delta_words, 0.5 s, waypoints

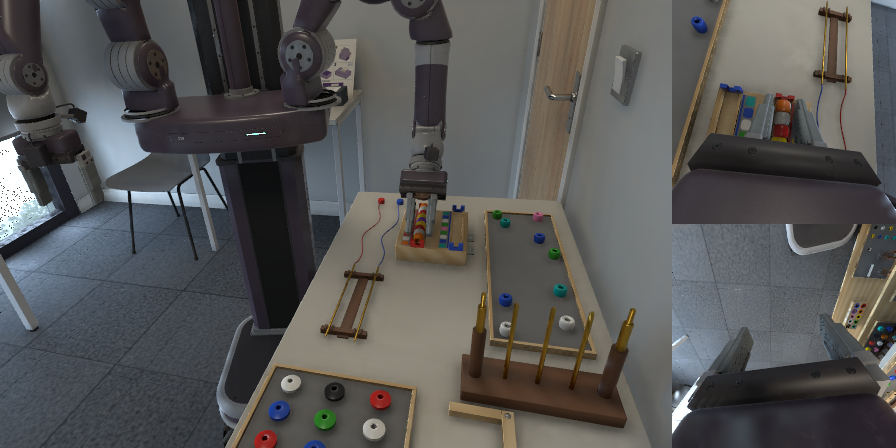R -534 316 739, 0 100 0, 100 0 -3, 94. L 137 455 764, -20 71 -68, -96 -1 27, 30. Base. Camera 519, -4 49 87, 100 8 0

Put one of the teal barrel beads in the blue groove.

R left 1 tipaway 0 L right 35 up 41 away 9 tipaway 19 tipright 6 B500500500
